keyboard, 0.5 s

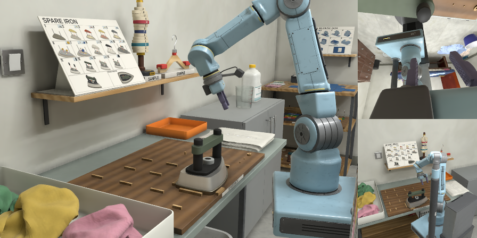R 159 236 1266, 42 90 -8, 17 1 99, 60. Base. Camera 513, 0 22 98, 100 0 0

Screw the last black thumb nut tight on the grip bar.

esc
